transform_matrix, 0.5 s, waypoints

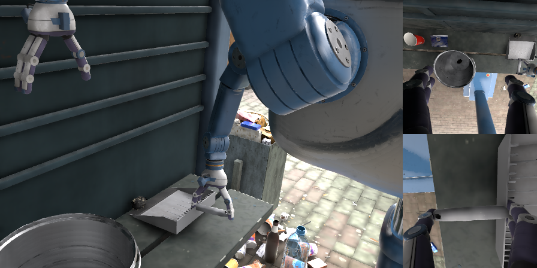R 465 -285 538, -15 15 -98, 99 1 -15, 122, tips 0 -70 147, 12 69 147, -12 70 147. L 594 191 1038, 0 0 -100, 0 -100 0, 126, tips 0 75 145, 12 -74 147, -12 -74 147. Camera -52 661 1235, 49 -79 -37, -83 -55 8
right matrix: 0.013 0.989 -0.147 0.465 0.988 0.010 0.155 -0.285 0.154 -0.147 -0.977 0.538; gripper: 0.122; thumb: 0.000 -0.070 0.147; index: 0.012 0.069 0.147; middle: -0.012 0.070 0.147
left matrix: 1.000 0.003 -0.001 0.594 0.003 -1.000 0.001 0.191 -0.001 -0.001 -1.000 1.038; gripper: 0.126; thumb: 0.000 0.075 0.145; index: 0.012 -0.074 0.147; middle: -0.012 -0.074 0.147

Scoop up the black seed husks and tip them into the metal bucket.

right matrix: 0.015 0.989 -0.148 0.499 0.988 0.008 0.155 -0.285 0.155 -0.148 -0.977 0.538; gripper: 0.107; thumb: 0.000 -0.043 0.151; index: 0.012 0.048 0.151; middle: -0.012 0.048 0.151
left matrix: 1.000 0.002 0.000 0.594 0.002 -1.000 0.001 0.191 0.000 -0.001 -1.000 1.038
